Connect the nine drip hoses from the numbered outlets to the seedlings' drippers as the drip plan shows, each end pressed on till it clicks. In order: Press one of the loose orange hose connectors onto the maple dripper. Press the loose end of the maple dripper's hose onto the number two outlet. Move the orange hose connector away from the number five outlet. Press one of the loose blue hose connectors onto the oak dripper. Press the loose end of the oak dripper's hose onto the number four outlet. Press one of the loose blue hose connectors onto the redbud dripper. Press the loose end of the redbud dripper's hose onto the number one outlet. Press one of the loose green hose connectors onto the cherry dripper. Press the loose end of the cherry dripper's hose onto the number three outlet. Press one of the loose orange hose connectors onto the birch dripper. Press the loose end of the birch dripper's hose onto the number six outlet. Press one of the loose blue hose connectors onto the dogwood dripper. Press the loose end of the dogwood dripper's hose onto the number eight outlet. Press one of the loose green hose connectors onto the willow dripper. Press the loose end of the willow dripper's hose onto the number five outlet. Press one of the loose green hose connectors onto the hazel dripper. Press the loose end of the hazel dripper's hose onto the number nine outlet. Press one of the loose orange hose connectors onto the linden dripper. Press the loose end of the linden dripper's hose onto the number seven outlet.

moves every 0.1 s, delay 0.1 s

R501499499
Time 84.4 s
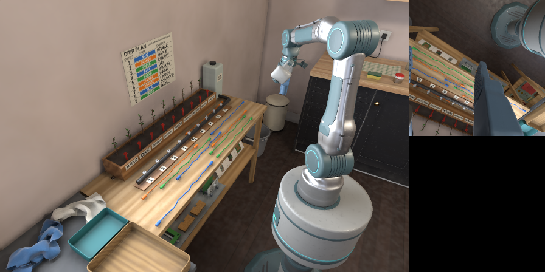C537 R596652537500600500474500403090e609562446

B503498500
B512493500
R500499499 B525485500
B537478499
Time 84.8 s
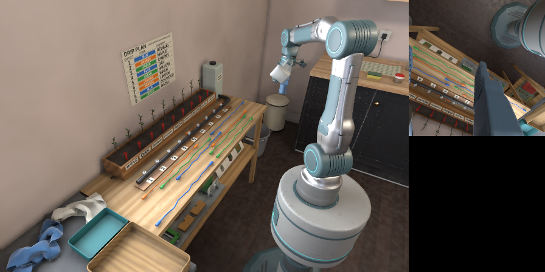C537 R594652539500600501474501403090e607562448

B546472499
B552468499
B555466499
B554467499
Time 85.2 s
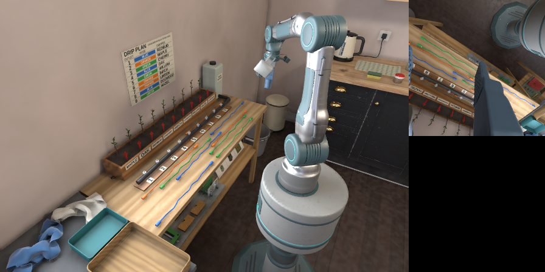C537 R576652558500600500474500404090e589562467

B551469499
B544473499
B535479500
B523486500
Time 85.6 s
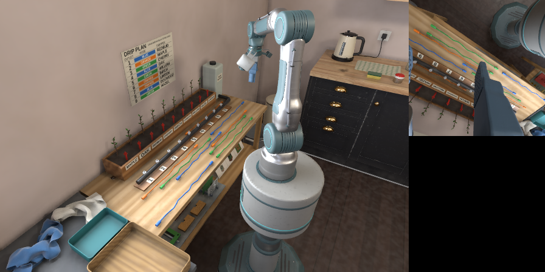C537 R561652573501600500474500404090e574562482

hold
hold
hold
hold
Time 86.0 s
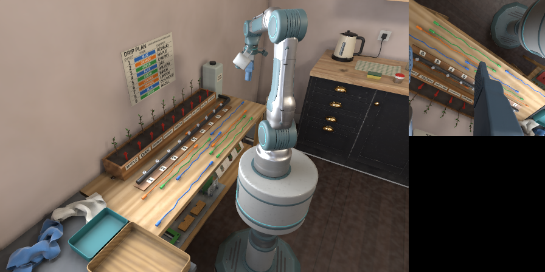C537 R560652575500600500473500404090e572562484

hold
hold
hold
hold
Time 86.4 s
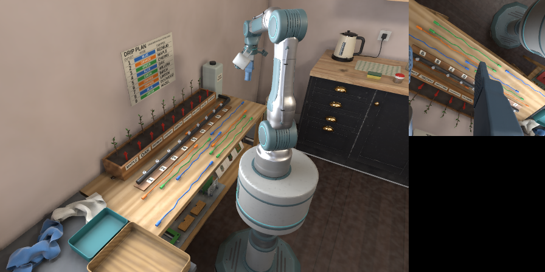C537 R559652575500600500473500404090e572562484

R501500499
R501505499e500507501
R501513499e500514501
R501520498e500520501
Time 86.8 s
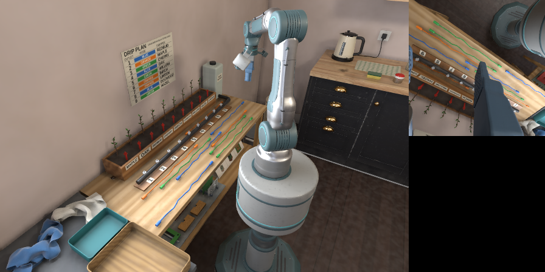C537 R559655575500600500473500404090e572565485

R500524498e500522502
R500526498e500523502
R501523499e500523501
R501521499e500523501
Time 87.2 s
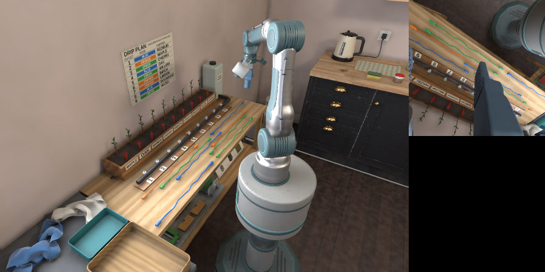C537 R559666575500600500473500404090e572574485

R501520499e500523501
R501521498e500522501
R501520499e500521501
R501519499e500521501
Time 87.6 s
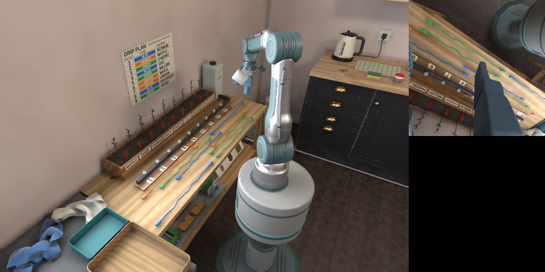C537 R559674575500600500473500404090e572581485

R500519499e500522501
R500521498e500522500
R501520498e500522500
R501517499e500522500
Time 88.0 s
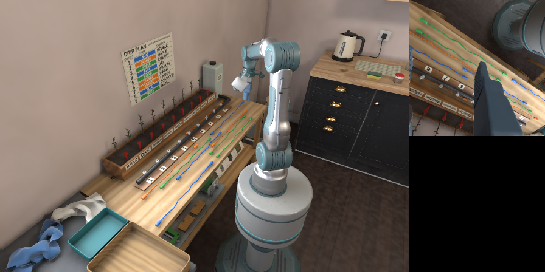C537 R559682575500600500473500404090e572589485

R501511499e500519499
Re500511500
hold
hold
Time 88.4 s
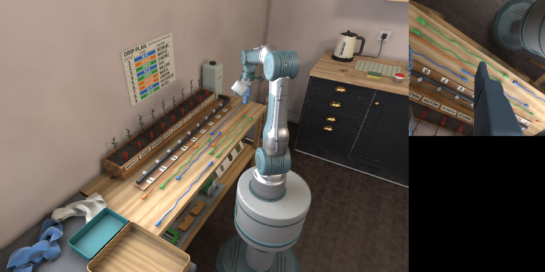C537 R559686575500600500473500404090e572597484

hold
hold
R495503497501498498460
R489507496502495495460
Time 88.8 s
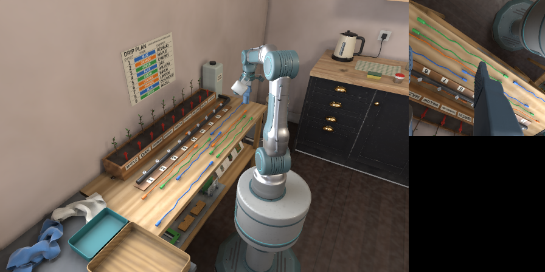C537 R559686575500600500474500404090e572597485

R481512494503491491460
R476515493503488489500
R473517491503486488460
R473517492504486488474
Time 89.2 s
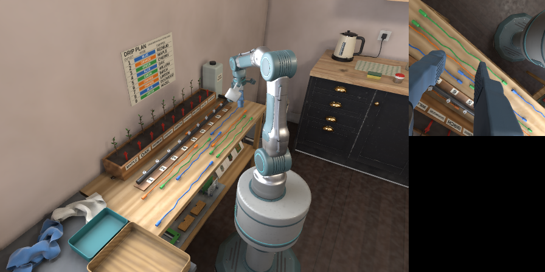C537 R551692573513599505487507401050e569597484

R473517491504486487500
R473516492504486487500
R473516493504486487500
R474516493504486488500
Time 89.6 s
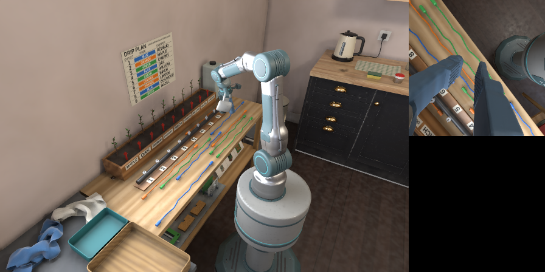C537 R538700570532593516512513402025e562598487

R474516492504486487500
R474515493504485487500
R473515493504485487500
R474515493504486488500
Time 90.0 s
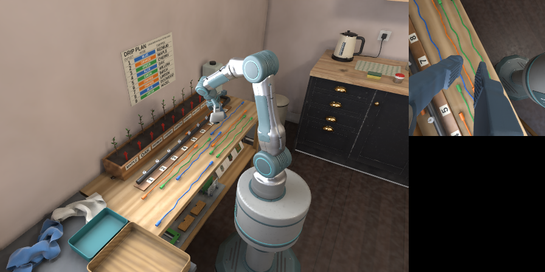C537 R528706568543586527532514406025e555600490

R474515493504486488500
R473515493504486487500
R472515493504486487500
R472515493504486487500
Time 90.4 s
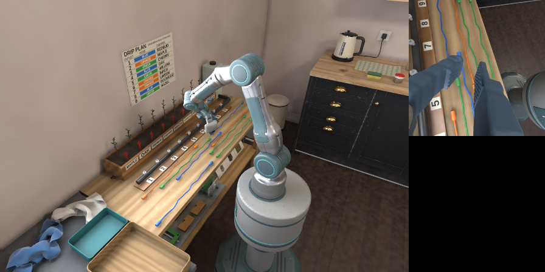C537 R516713566551575542552511415025e543604492

R473515493504486487500
R472516493504486487500
R470516493504486487500
R470517493504485487500
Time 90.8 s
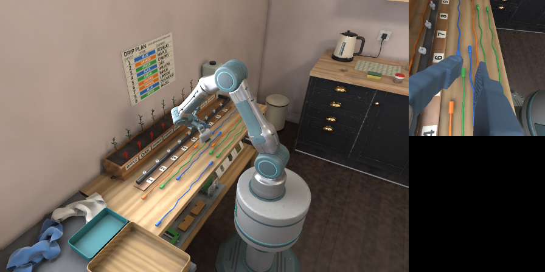C537 R503721563555561558571503430024e524612494

R472520494504486488500
R476525494504487489500
R482528495503490491500
R488528496502492493500
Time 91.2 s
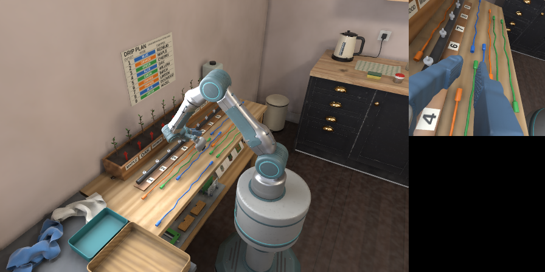C537 R492731561552548570582493443025e510623493

R495525498501494495500
R499521499501496497500
R501512499501498498500
R501504499500499500500
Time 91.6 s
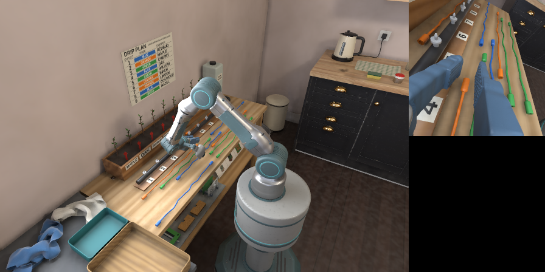C537 R491740560551544574585490448025e503630494

hold
hold
hold
hold
hold
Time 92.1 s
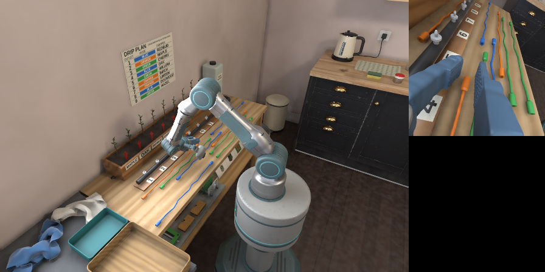C537 R491740560550545574585490449025e503629494

R501498499
hold
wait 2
R493501503500496503482
R487503506500493507500
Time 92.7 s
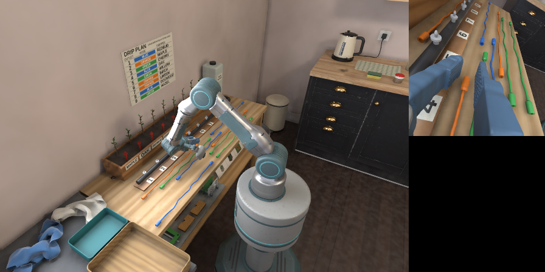C537 R491740560550545574585490449025e503629494

R485506507500492509500
R488508506500493508500
R493510504
R498509501500498502500
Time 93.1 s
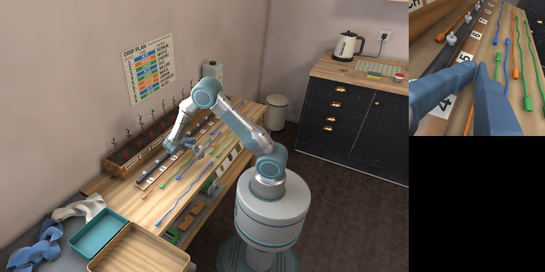C537 R485742563538549579590499457003e504628494

R504506497
R508502494
R511499493
R511499493
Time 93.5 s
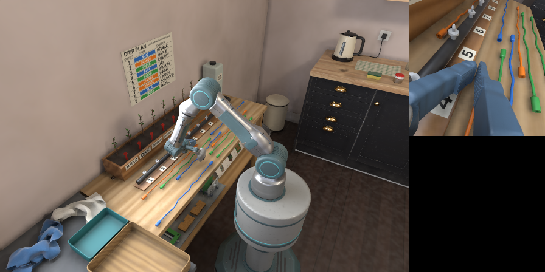C537 R486745562536549579591500459003e504629494

R512500493
R511500493
R508495495
R506491497499501499521
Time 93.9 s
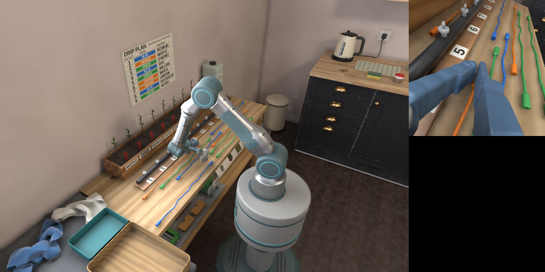C537 R490745560535549579591500459003e505627493

R504489498499504497500
R504492498500507494500
R503497498501509492500
R504500498501509491500
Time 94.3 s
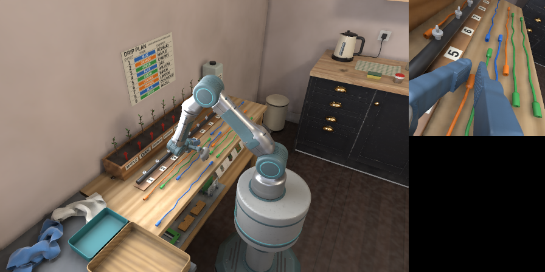C537 R492741559543548577588495453024e504628493

R504500498500506494500
R503500498500503498500
hold
hold
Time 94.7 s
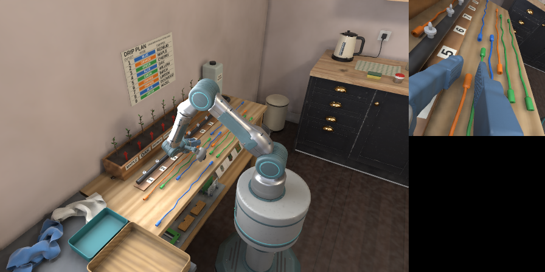C537 R493742558552544573584489447024e502630494

R504500508500500500494
R508502517500501500500
R512504522
R511506520501501500500
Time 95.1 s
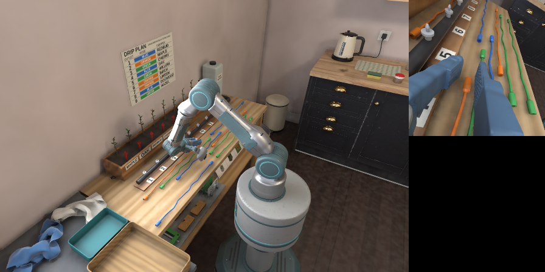C537 R495743563553544572583489446018e503632498

R508507513501501500500
R504508507
R504507501
R505506497
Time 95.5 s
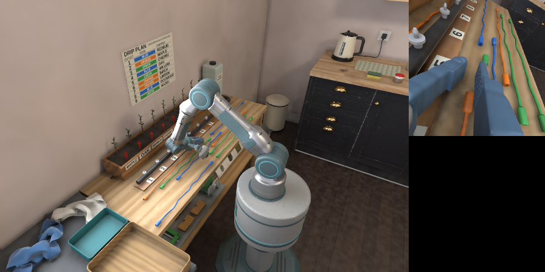C537 R497746568554544572583489445018e502634501

R506504495
R507501495
R506500495
hold
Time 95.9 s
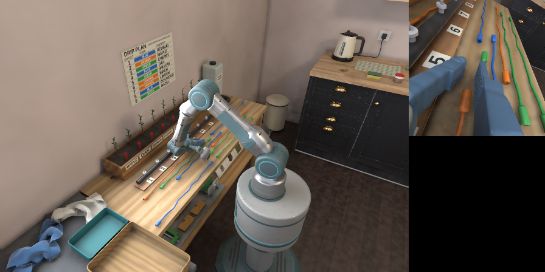C537 R499748567553544572583490445019e502634501

hold
hold
R500500495
R497500491499501500500
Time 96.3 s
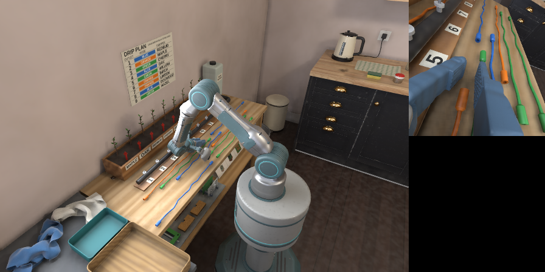C537 R499748566553544573583490445019e502634501

R494500488
R492500486
R491500486498499500500
R491500487
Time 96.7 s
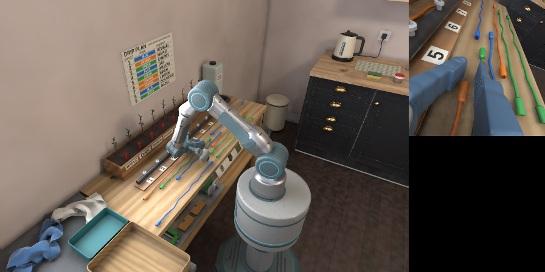C537 R498748563554544572582490444018e501634499

R493501490
R494501492
R494502492499500500500
R493502491
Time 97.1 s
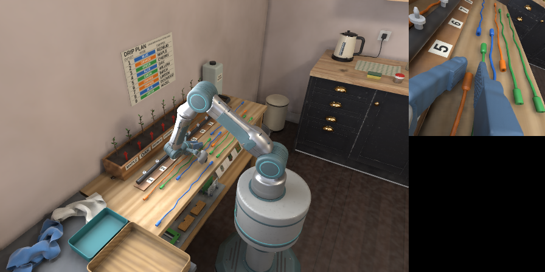C537 R495748560554544572582490444018e500635497

hold
R496502494498499500482
hold
hold
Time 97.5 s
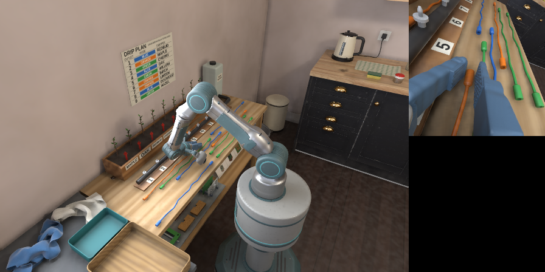C537 R494748559555544571582490443017e499635496

hold
hold
hold
R501499499500500500500
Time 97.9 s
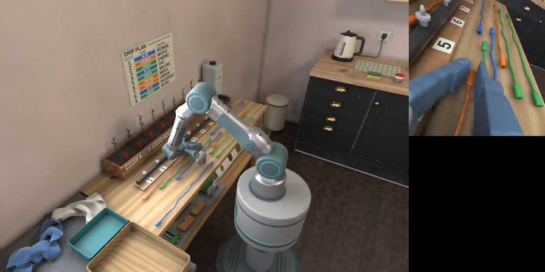C537 R494748559555544571582489444012e499635496

hold
hold
hold
R501499499500500500500
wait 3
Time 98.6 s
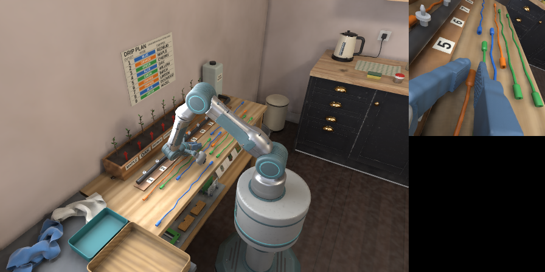C537 R494748558555543571582489444012e499635496

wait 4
R501499500500500500515
R501499500500500500512
hold
hold
R499500501
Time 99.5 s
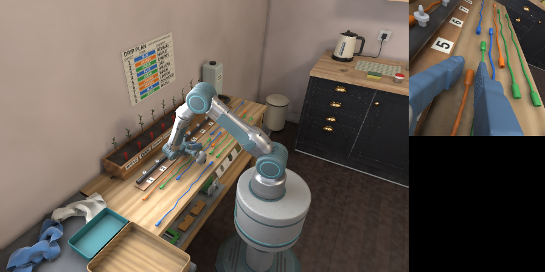C537 R494747558555543571582489444022e499635496

R498497500499499502500
R496492498
R497487498499499502500
R498486498
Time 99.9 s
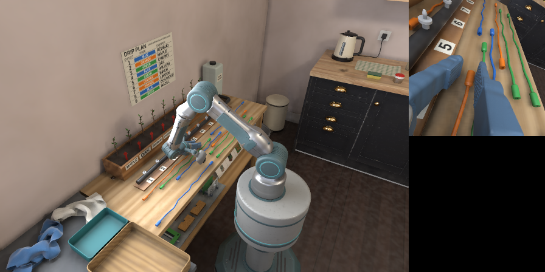C537 R493746558554545571583489445024e500633495

R500490499
R500495499
hold
hold
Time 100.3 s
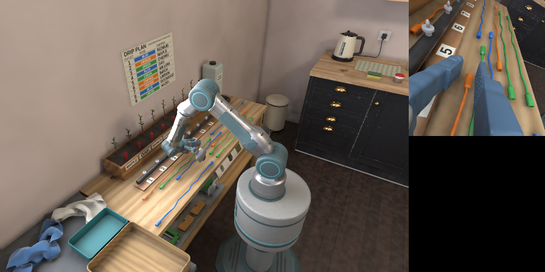C537 R493743558553546571583490445024e502631494

R505500507500500500494
R509502516501501500500
R512503522
R511504520501501499500
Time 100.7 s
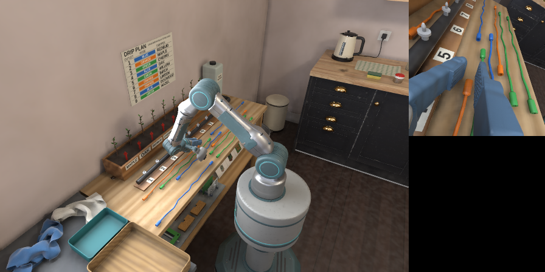C537 R495744563554545571582490444018e503632498

R508506513
R504508505
R504507499
R506505497
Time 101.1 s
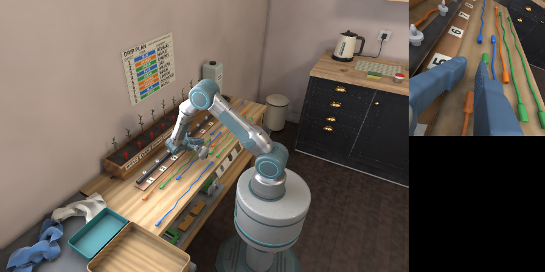C537 R497747567555544571582489444018e502634501

R507502495
R507500494
R506499495
hold
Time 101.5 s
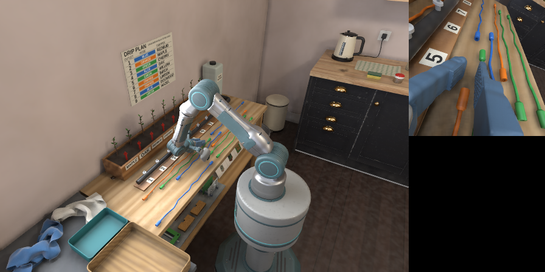C537 R500748565554544571582490444019e502634501

R502499499500501500500
R501499500
hold
hold
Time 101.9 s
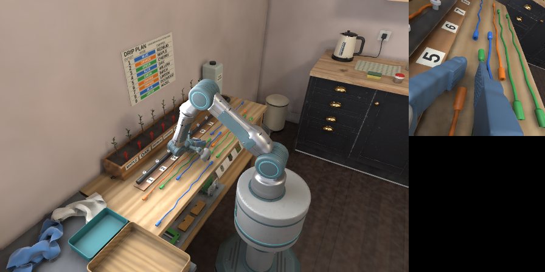C537 R500748565555544571582490443018e502634501

hold
hold
hold
R498499496
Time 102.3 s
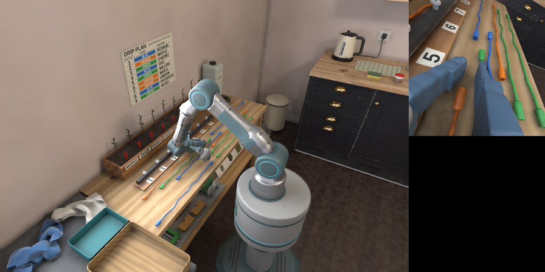C537 R500748565555544571582490443018e502634501

R495499492
R492499489
R492499489
R491499489499500501500
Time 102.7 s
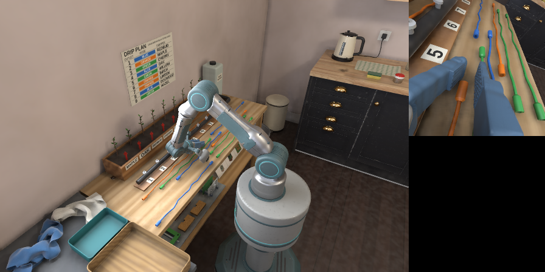C537 R497748562555544571582490443018e501634498

R492499490
R493500491
R494500493
R495501494
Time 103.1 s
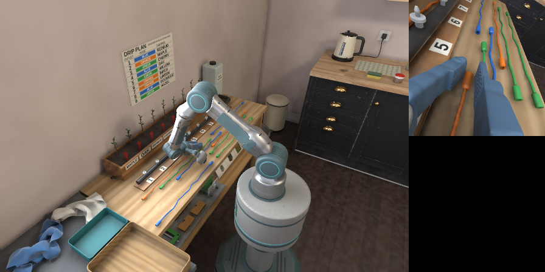C537 R494748559555545570581490443018e499635496

R495501494
hold
R497501496499500500482
hold
